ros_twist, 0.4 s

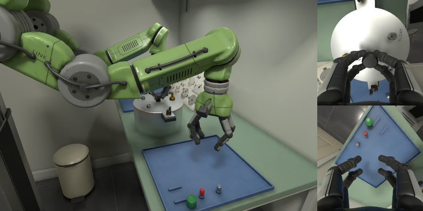R 471 -279 148, 0 1 -100, -56 83 1, 39, tips 18 -28 147, 18 27 147, -18 28 146, -18 -28 146. L 488 96 154, 0 0 -100, -97 24 0, 15, tips 20 15 145, 18 -16 146, -18 -16 146, -18 17 145. Base. Camera 141 -639 465, 39 83 -41, 90 -43 -1

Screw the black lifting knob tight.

right_twist: {linear: {x: 0.000, y: 0.000, z: 0.000}, angular: {x: 0.00, y: 0.00, z: 0.00}}
right_gripper: {position: 0.039}
right_thumb: {thumb_x: 0.000, thumb_y: 0.000, thumb_z: 0.000}
right_index: {index_x: 0.000, index_y: 0.000, index_z: 0.000}
right_middle: {middle_x: 0.000, middle_y: 0.000, middle_z: 0.000}
right_ring: {ring_x: 0.000, ring_y: 0.000, ring_z: 0.000}
left_twist: {linear: {x: 0.000, y: 0.000, z: 0.001}, angular: {x: 0.00, y: 0.00, z: -2.20}}
left_gripper: {position: 0.000}
left_thumb: {thumb_x: 0.000, thumb_y: 0.000, thumb_z: 0.000}
left_index: {index_x: 0.000, index_y: -0.003, index_z: 0.000}
left_middle: {middle_x: 0.000, middle_y: 0.000, middle_z: 0.000}
left_ring: {ring_x: 0.000, ring_y: 0.000, ring_z: 0.000}
cmd_vel: {linear: {x: 0.000, y: 0.000}, angular: {z: 0.000}}
